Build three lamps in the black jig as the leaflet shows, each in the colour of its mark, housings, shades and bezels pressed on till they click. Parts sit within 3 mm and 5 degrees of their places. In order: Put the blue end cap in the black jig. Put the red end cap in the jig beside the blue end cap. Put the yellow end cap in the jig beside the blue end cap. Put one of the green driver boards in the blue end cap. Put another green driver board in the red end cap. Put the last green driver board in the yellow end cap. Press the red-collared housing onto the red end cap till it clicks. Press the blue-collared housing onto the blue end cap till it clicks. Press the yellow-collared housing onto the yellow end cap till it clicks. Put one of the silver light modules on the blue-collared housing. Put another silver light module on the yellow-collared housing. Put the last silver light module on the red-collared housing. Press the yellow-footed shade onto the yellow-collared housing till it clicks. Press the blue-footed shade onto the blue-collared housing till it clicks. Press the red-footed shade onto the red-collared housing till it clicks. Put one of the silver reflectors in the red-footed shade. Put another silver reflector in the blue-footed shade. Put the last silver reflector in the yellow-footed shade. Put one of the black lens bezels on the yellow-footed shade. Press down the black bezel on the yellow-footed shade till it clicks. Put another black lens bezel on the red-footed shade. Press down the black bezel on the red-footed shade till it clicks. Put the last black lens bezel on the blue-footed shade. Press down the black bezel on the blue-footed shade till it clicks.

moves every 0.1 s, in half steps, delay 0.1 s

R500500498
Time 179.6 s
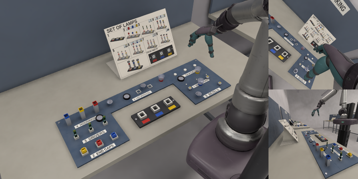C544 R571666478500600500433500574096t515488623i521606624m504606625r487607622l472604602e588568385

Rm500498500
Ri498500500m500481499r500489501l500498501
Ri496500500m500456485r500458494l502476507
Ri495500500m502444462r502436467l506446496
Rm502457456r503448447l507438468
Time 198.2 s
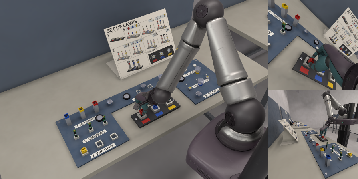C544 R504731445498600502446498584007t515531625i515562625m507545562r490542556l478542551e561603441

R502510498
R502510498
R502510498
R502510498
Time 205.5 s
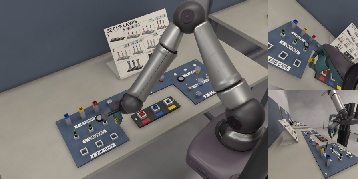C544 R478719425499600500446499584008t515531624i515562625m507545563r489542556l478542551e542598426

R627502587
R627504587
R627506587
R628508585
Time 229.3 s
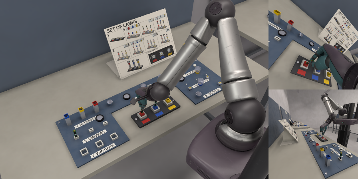C544 R504723446497600505455494589000t515538624i516553626m506544567r490541560l478540555e572606446

Rt500499500i500501500
Rt500497500i499503500
Rt500495499i499506500
Rt500490499i498515499m500499503r500500502l500500502
Rt501490499i498518498m500499505r500500503
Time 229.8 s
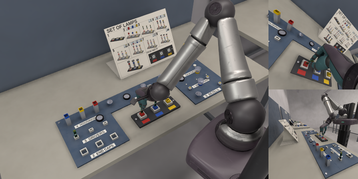C544 R504723446497600504455495589000t514534625i516552626m506544567r490541560l478540555e572606446

Rt500497500i499509498m500500505r500500503l500500503
Ri500502500m500499503
Rt500504500i500497501m500500502r500500502l500500502
hold
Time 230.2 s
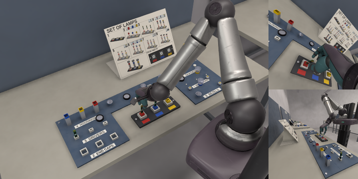C544 R504723446497600504455495589012t515528624i515566625m507543572r490541563l478540557e572606446

Ri500498500m500501501r500500502
Rl501499501
Rr500499501
hold
Rr500499501
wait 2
R502490498
R502478498
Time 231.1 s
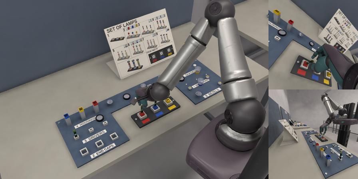C544 R504723446497600504455495589008t515530624i515563625m507544574r490540566l479539559e572606446

R502456498e520466479
R497442495
R464436484
R426442469500498500500
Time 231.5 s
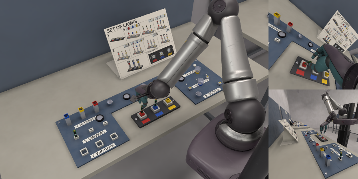C544 R504718446497600505455494589008t515530624i515563625m507544574r490540566l479539559e574602443

R392458455498496500500
R373474448498494498500
R365488445496494497500e398534493
R364496442498494498500e393544494
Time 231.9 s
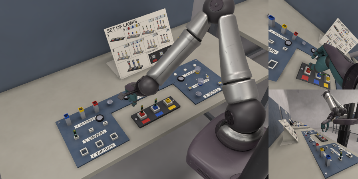C544 R490711440497600504453495588008t515530624i515563625m507544574r490540566l479539559e566599439

R364502442498494498500e394552492
R364506442498494500500e393556486
R366510443496494499500e394558480
R366514443496492499500e395562474
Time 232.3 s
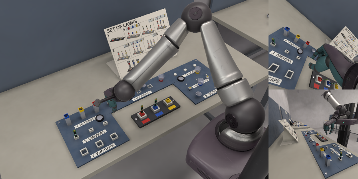C544 R468711432499600503451497587008t515530624i515563625m507544574r490540566l479539559e549606438

R366520443e394568468
R367526445498494500500e395574460
R371534448498494500500e399578452
R382542452e407580450
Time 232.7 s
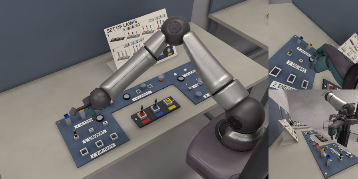C544 R446714423499600501447499585008t515530624i515563625m507544574r490540566l479539559e532617433

R407546462500496500500
R436546473
R466534484
hold
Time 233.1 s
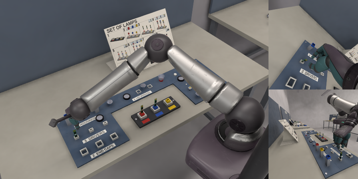C544 R429721416501600500446500584008t515530624i515563625m507544574r490540566l479539559e519628426

hold
R502500500
hold
hold
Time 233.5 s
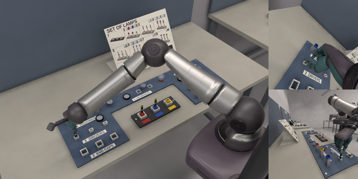C544 R427723415500600500445500584008t515530624i515563625m507544574r490540566l479539559e517630424

hold
hold
R504496501
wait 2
R502508500
R502518500
R502526500
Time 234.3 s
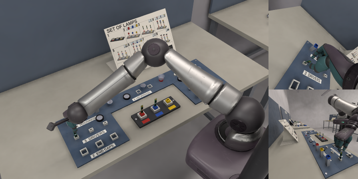C544 R427724415500600500445500584008t515530624i515563625m507544574r490540566l479539559e517630424

R502526500t500504500i500495500
R502520500
Ri501494500
Rt500503501i501494500
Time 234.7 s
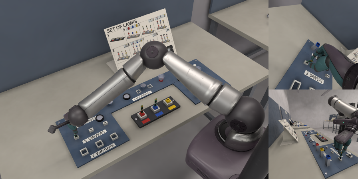C544 R427728415500600500445500584003t515534624i516559626m507544574r490540566l479539559e516632424

Rt500503500i501494500
Rt500504500i501494500
Rt500505500i500495500
Ri500497499
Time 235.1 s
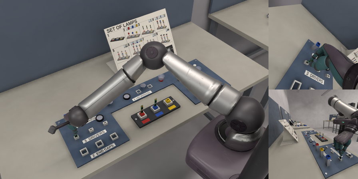C544 R427728415500600500445500584000t515536624i516554626m507544574r490540566l479539559e516633424

Rt500503499i500495498r500500499
Rt500504498i501494498m500500497r500500497l500500498
Rt500506498i501492498
Rt501506498m500500497r500500497l500500497
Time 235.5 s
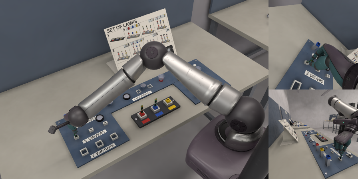C544 R427728415500600500445500584000t515537625i516553626m507544573r490540565l479539559e516633424

R502490500m500500497r500500497
R502476500
R502452500m500500497r499501498l500501498e511480506
R508430501e519466509
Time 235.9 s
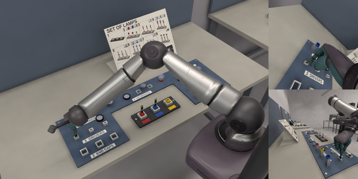C544 R427727415500600500445500584000t515537625i517551626m507544569r491540561l479539556e516632424

R532416514e541446523
R562410527e561428533
R594420542e584420545
R615430552498502500500e599418549
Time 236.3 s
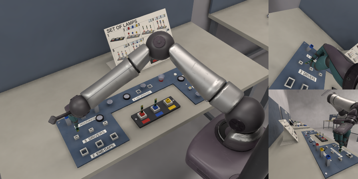C544 R432714418500600500445499584000t515537625i517551626m507544567r490541560l478540555e521625427

R628446556e608422547
R632456559498502498500e613426542
R636464560e616432534
R638468562500502498500e619436526
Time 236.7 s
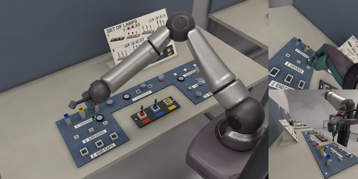C544 R451705427500600500446500584000t515537625i517551626m507544567r490541560l478540555e538612434

R639472562e623438517
R639476562498502498500e626442509
R638480562498502498500e626446501
R639484562498504498500e625450493
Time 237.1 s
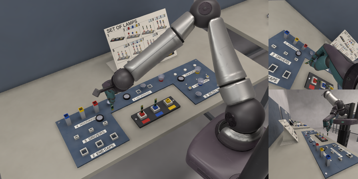C544 R470702435500600500447500585000t515537625i517551626m507544567r490541560l478540555e557601438

R639488562e624452485
R639492562e622456476
R639496562498502500500e619462470
R640502560498502500500e614468465
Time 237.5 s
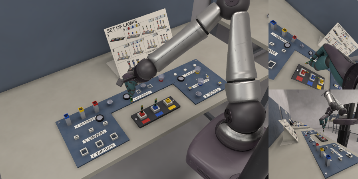C544 R494699447501600499448501586000t515537625i517551626m507544567r490541560l478540555e577593436

R638508560e608474464
R638516560500502498500e599484466
R636526560500502498500e594496473
R632540559
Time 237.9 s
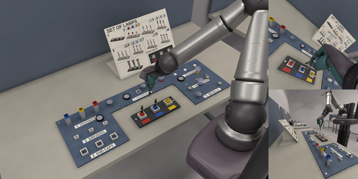C544 R516701457501600499449501586000t515537625i517551626m507544567r490541560l478540555e595589431

R621560553498502500500t501507498i501495499r500501499
R604574544
R574580531500502500500
R544572518
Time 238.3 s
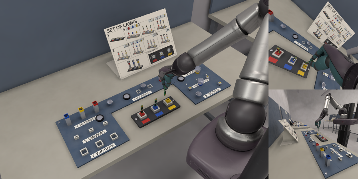C544 R534710465501600498450502586000t515537625i517551625m507544567r490542560l478540554e608593431

R521550508
hold
hold
hold
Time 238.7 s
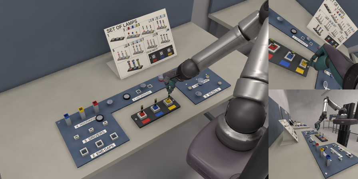C544 R538718467501600498450502587000t515536625i517551625m507544567r490542560l478540554e614602437

hold
hold
hold
R501500496
R499500496
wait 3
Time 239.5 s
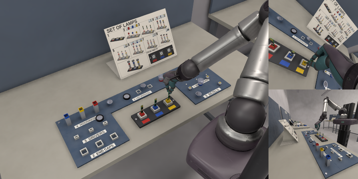C544 R538718467501600499450502587000t515536625i517551625m507544567r490542560l478540554e614602438

hold
R502502498502504502500
R502504498505514505500
R502508498507516507500
R500510500507514505500
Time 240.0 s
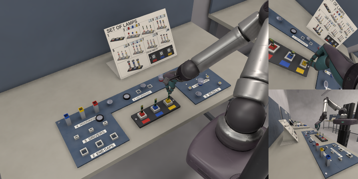C544 R538719467500600499452501588000t515536625i517551625m507544567r490542560l478540554e615604438

R500512500
R498512500
R500514500
R500512500
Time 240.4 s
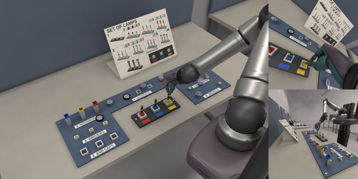C544 R538721467498600502457497590000t515536625i517551625m507544567r490542560l478540554e617609441

R500510500
hold
hold
hold
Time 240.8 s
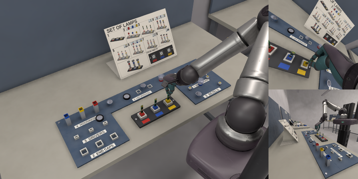C544 R538722467498600502457497590000t515537625i517551625m507544567r490542560l478540554e617611442

Rt501506498i500497499
Rt500502500i500499500
Rt500499500i500501500
Rt500497500i500503501
Rt500495500i499505501
Rt500490499i498514499m500500503r500500502l500500502
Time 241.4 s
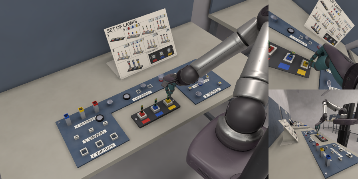C544 R538723467498600502458497590000t515535625i517553626m507544567r490542560l478540554e617611443

Rt500494500i498511500m500500505r500500503
Rt500499500i499507499m500500505r500501503
Rm500499503r500500502l500500502
Ri500499499m500500502r500500502
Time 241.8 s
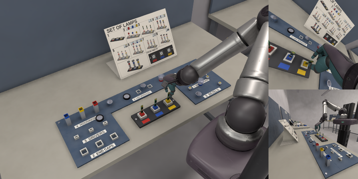C544 R538723467498600502458497590011t515528624i515564626m507544572r490542562l478540556e617611443

hold
Rr500500502l501500501
Rr500499501
Rr500499501
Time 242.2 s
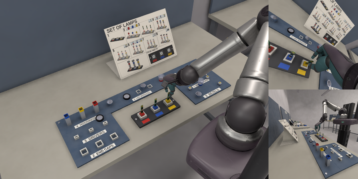C544 R538723467498600502458497590009t515530625i515563625m507544574r490542564l478540558e617611443

Rr500499501l500499501
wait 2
R500490498
R500478498
R500458498
R492442497t501495500i500506500
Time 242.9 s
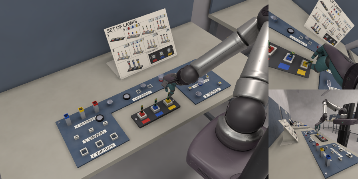C544 R538722467498600502458497591009t515530625i515563625m507544574r490541566l478539559e617610442

R459440493500498500500t501493500i500507500
R419446486t500494500
R383462482500496500500
R365474481500496500500
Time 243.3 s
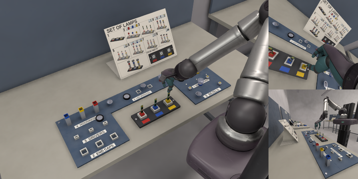C544 R533713467498600502457497590018t515524625i515569625m507544574r490541566l478539559e612602438

R359486480498494500500
R357494480498494500500
R357498480498494500500
R357502480498494500500
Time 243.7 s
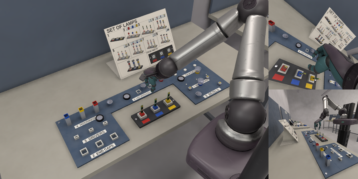C544 R511710464498600502455498589019t515523625i515570625m507544574r490541566l478539559e595603444

R357506480500494500500
R357510480500492500500e384550523
R357512480500492500500e384554517
R357514480500494500500e385558511
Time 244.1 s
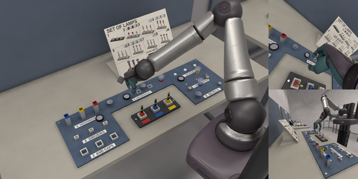C544 R488711461499600501452499588019t515523625i515570625m507544574r490541566l478539559e577609448

R359518480500494500500e384560502
R361524480500494500500e383566496
R365532481500494500500e386568489
R375538481e391570483
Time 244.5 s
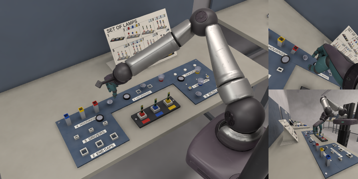C544 R466714459500600500448500586019t515523625i515570625m507544574r490541566l478539559e558618449

R401544485
R431542488
R463530494
R484516497
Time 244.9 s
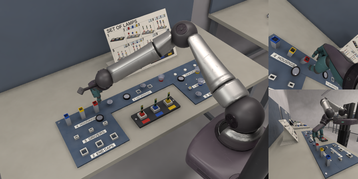C544 R448720456500600500447500585019t515523625i515570625m507544574r490541566l478539559e543628447

hold
hold
hold
hold
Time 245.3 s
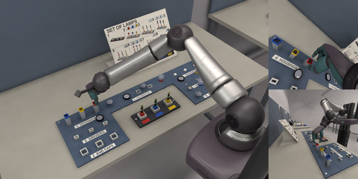C544 R446723456500600500447499585019t515523625i515570625m507544574r490541566l478539559e541630446

hold
hold
R504498501
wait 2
R504514501
R502530502
R502544502
R502544502t500507500i500496500
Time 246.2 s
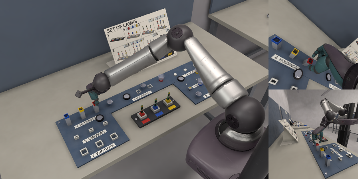C544 R446725456499600500447500585019t515523625i515570625m507544574r490541566l478539559e541631446

R504534501
R504520501t500507500i500496500
Rt500505500i500496500
Rt500505500i500496500
